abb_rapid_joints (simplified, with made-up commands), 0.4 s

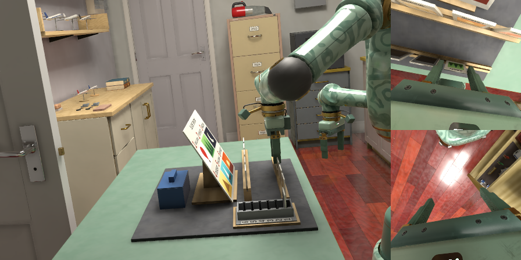R joints 9 -2 -15 92 40 -120 55, 383 -148 769, 0 0 -100, 0 100 0, 110. L joints 20 66 -44 127 87 -102 -57, 306 314 892, 0 1 -100, 64 -77 0, 57. Torso joints 399. Base. Camera -423 1314 1271, 71 -67 -22, -70 -70 -11
T_ROB_R: MoveAbsJ [9.4,-2.2,-14.7,91.5,39.9,-119.7,55.4], v10, fine, tool0;
T_ROB_R: g_MoveTo 110.0;
T_ROB_L: MoveAbsJ [20.1,66.0,-43.9,126.8,86.8,-102.0,-57.2], v10, fine, tool0;
T_ROB_L: g_MoveTo 56.6;
Set_torso [399.1];
Set_base [0.0,0.0,0.0];

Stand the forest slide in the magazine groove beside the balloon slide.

T_ROB_L: MoveAbsJ [19.9,66.0,-43.9,126.8,86.5,-101.8,-57.3], v10, fine, tool0;
T_ROB_L: g_MoveTo 53.6;
Set_base [-0.1,0.0,0.0];
